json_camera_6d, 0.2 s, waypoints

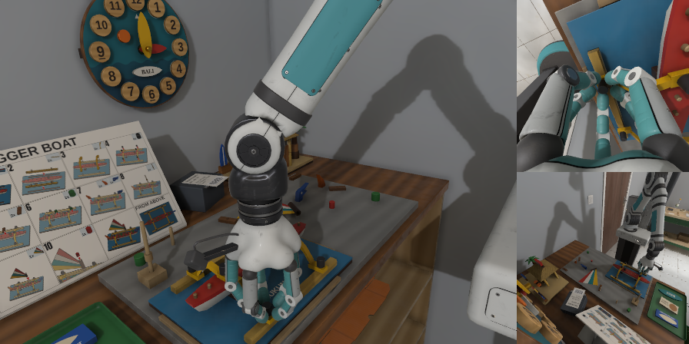R 13 199 515, 7 94 34, 40 -34 85, 21, tips 0 -18 146, 17 -6 146, 11 15 146, -11 15 146, -18 -5 146. Base. Camera 432, -6 -94 -35
{"arm": {"position": [0.013, 0.199, 0.515], "rotation": [-0.916, -0.078, 0.394, 0.396, -0.336, 0.854], "gripper": 0.021, "thumb": [0.000, -0.018, 0.146], "index": [0.017, -0.006, 0.146], "middle": [0.011, 0.015, 0.146], "ring": [-0.011, 0.015, 0.146], "little": [-0.018, -0.005, 0.146]}, "base": [0.000, 0.000, 0.000]}

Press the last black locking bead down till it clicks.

{"arm": {"position": [0.013, 0.191, 0.513], "rotation": [-0.916, -0.078, 0.394, 0.396, -0.336, 0.854], "gripper": 0.021, "thumb": [0.000, -0.018, 0.147], "index": [0.018, -0.006, 0.146], "middle": [0.012, 0.015, 0.146], "ring": [-0.010, 0.015, 0.147], "little": [-0.018, -0.005, 0.146]}, "base": [0.000, 0.000, 0.000]}
